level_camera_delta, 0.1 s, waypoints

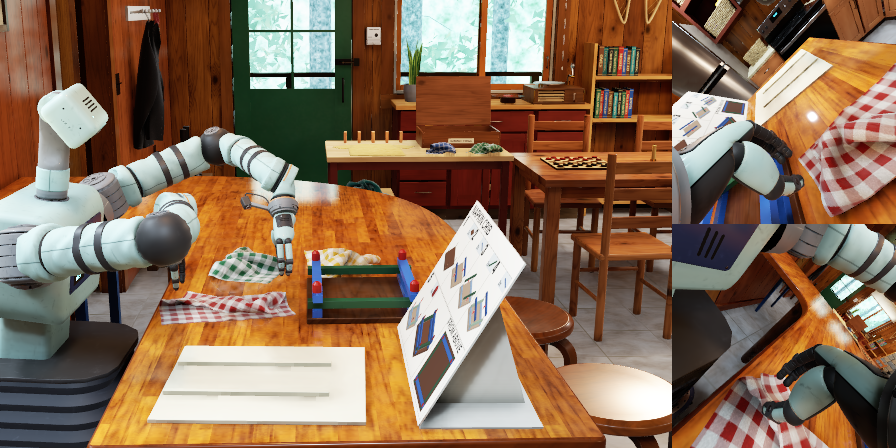R -341 567 1745, 0 100 1, -11 -1 99, 32, tips 13 17 104, 18 62 105, 3 62 105. L -115 537 1748, 0 100 1, -23 -1 97, 26, tips 13 -20 104, 18 -58 105, 4 -59 105. Base. Camera 1626, 0 24 97, 100 0 0

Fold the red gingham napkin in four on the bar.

R501505461499496500499t500501500i500500500m500499500 L503515485500501500501t500501500i500500500m500500500 B500500500
